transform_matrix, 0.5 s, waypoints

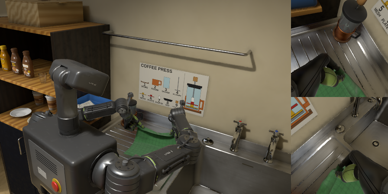R 678 14 94, 14 70 -70, 54 -64 -54, 0, tips 13 38 125, 17 51 126, 7 45 63, -10 43 56, -22 42 51. L 613 192 94, 57 -56 -60, -11 -77 63, 0, tips 14 -35 125, 17 -47 124, 7 -45 63, -10 -43 56, -22 -42 51. Base. Camera -360 -609 832, 72 57 -40, 64 -77 4
right matrix: 0.829 0.542 0.139 0.678 0.302 -0.643 0.704 0.014 0.471 -0.542 -0.696 0.094; gripper: 0.000; thumb: 0.013 0.038 0.125; index: 0.017 0.051 0.126; middle: 0.007 0.045 0.063; ring: -0.010 0.043 0.056; little: -0.022 0.042 0.051
left matrix: 0.814 -0.109 0.571 0.613 0.292 -0.772 -0.564 0.192 0.502 0.626 -0.597 0.094; gripper: 0.000; thumb: 0.014 -0.035 0.125; index: 0.017 -0.047 0.124; middle: 0.007 -0.045 0.063; ring: -0.010 -0.043 0.056; little: -0.022 -0.042 0.051
base: 0.000 0.000 0.000

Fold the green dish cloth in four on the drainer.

right matrix: 0.829 0.542 0.140 0.679 0.302 -0.643 0.704 0.013 0.471 -0.541 -0.696 0.094; thumb: 0.017 0.056 0.119; index: 0.020 0.035 0.119; middle: 0.007 0.044 0.063; ring: -0.011 0.043 0.056; little: -0.021 0.041 0.051
left matrix: 0.814 -0.109 0.571 0.614 0.292 -0.772 -0.564 0.191 0.502 0.626 -0.597 0.093; thumb: 0.016 -0.054 0.119; index: 0.020 -0.033 0.118; ring: -0.010 -0.044 0.055; little: -0.021 -0.041 0.051
